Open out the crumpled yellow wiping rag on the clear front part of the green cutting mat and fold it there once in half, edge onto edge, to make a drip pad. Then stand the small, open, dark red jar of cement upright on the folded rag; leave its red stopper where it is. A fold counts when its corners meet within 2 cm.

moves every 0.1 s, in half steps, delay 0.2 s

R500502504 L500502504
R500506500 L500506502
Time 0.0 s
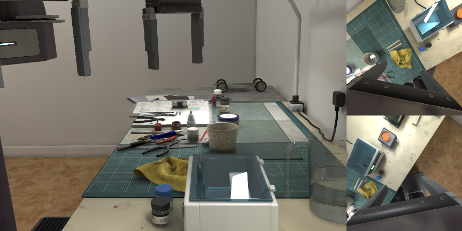C515 R455517372500600500424500435110e400418386 L501522438500600500424500435110e458408449

R500514504e505520486 L500516504e503516488
R498526506e503532488 L500528506e501530488
R499538508e503544488 L501540508e501542488
R500548506e505550486 L500550506e505546488
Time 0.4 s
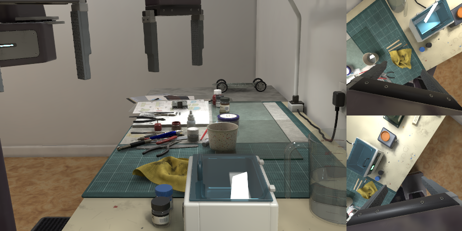C515 R455519371500600500424500435110e400419385 L501524437500600500424500435110e458409448

R500556504e509554485 L500556504e509550487
R500552502e507552485 L500552502e505548486
R500546500e505550486 L500544502e501546486
R500542502e503548486 L500542502e501544488
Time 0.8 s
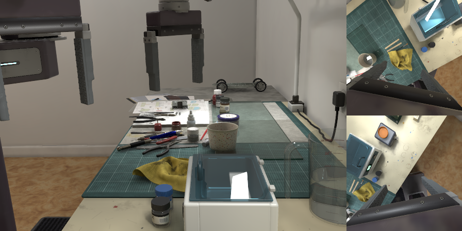C515 R455530372500600500424500435110e400428385 L501534438500600500424500435110e459418449

R500542504e505548486 L500544504e503544488
R500540504e503548488 L500542504e501544488
R500544504e503550488 L500544504e501546488
R500544504e503550488 L500544504e501546488
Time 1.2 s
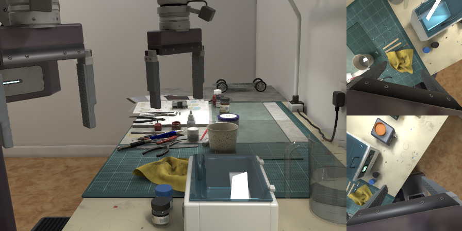C515 R455539372500600500424500435110e400437385 L501543438500600500424500435110e459427448

R498546504e505550486 L500546504e503546488
R500544502e503548486 L500546504e503546488
R500544502e505550486 L500546504e503546488
R500542504e503548488 L500542504e501544488
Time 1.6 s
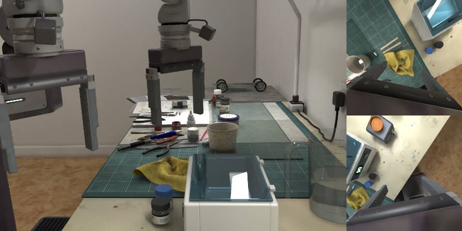C515 R455548372500600500424500435110e400446385 L501552438500600500424500435110e459436448

R500538504e501546488 L500538502e499542488
R500530504e499544488 L500530502e493540490
R500518502e499530488 L500520504e495526490
L500508504
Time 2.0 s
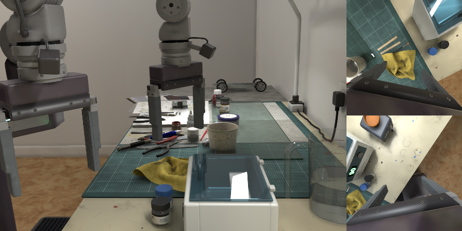C515 R455556372500600500424500435110e400455385 L501560438500600500424500435110e458445448

hold
hold
hold
hold
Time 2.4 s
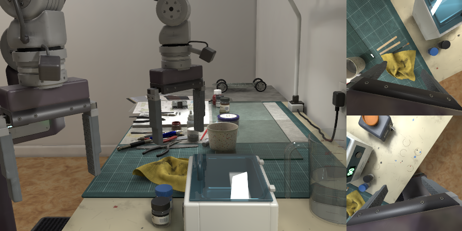C515 R455557372500600500424500435110e400458385 L501561438500600500424500435110e457447449

R498502504 L495506508500494500460
L489512513500488502460
L482518521500478504460
L476524528500470504460
L472526532502464504460
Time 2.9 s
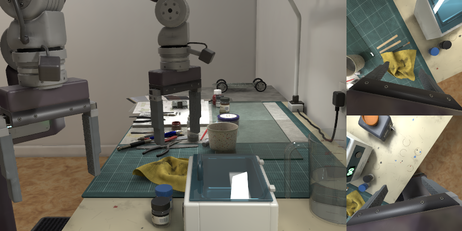C515 R455557372500600500424500435110e400458385 L500562439500600501427500432081e458447449

L469528535502462506460
L469528535502462506470
L469528535502462506500
L469528535502460506500
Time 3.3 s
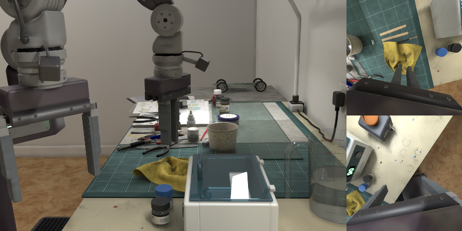C515 R455557372500600500424500435110e400458385 L494567444496600501446499416001e459448451

L468528533502460506500
L470526532502464504500
L472524530502466504500
L480518524502474504500
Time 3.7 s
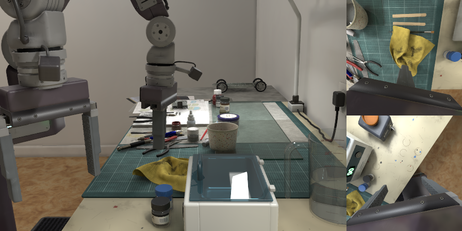C515 R455557372500600500424500435110e400458385 L488572451492600501472499404000e461450454

L487514515500484504500
L495508508500492502500
hold
hold
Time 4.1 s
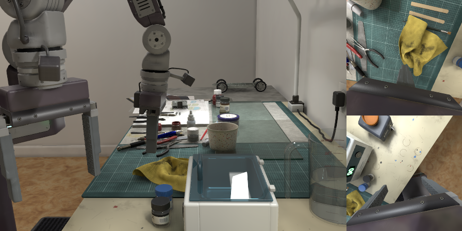C515 R455557372500600500424500435110e400458385 L483576455489599500491499400000e463451457

hold
L500502504
L500504506
L501504508
hold
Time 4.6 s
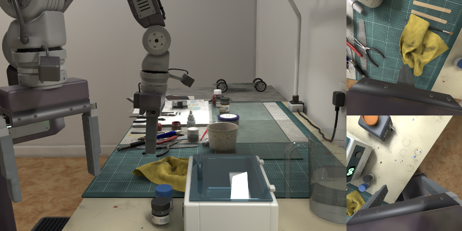C515 R455557372500600500424500435110e400458385 L483576455489599501492500400000e464451457

hold
hold
L498514506500500498500
L497526508500500496500
L495538508500500496500
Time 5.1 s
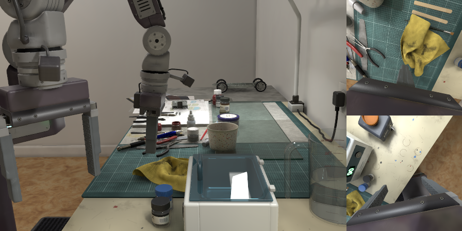C515 R455557372500600500424500435110e400458385 L483576456489599501492500400000e464451457

L497546508500500494500
L498544506
L498534504
L500520504
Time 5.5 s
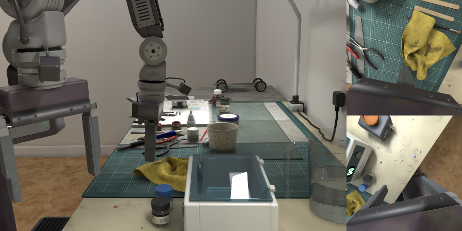C515 R455557372500600500424500435110e400458385 L482583457492600501492500400000e468455458

L500514504
hold
hold
L498514506
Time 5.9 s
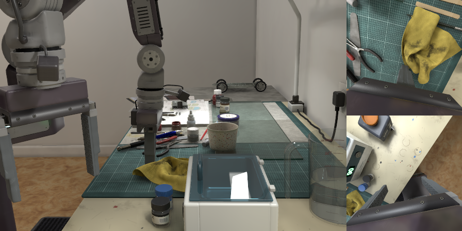C515 R455557372501600500424501435110e400458385 L482586457494600501492500400000e471457459

L493512511500500504500
L479510520500500506500
L464508529501500510500
L451508538501500512500
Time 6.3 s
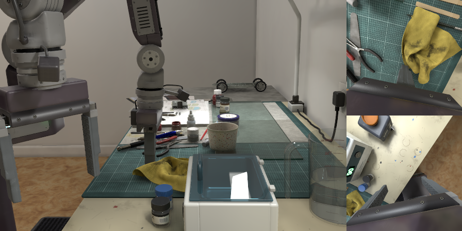C515 R455557371500600500424501435110e400458385 L482586457494600500492500400000e471457459

L443508542501500512500
L441508543501500514500
L445508542501500514500
L449508540501500514500
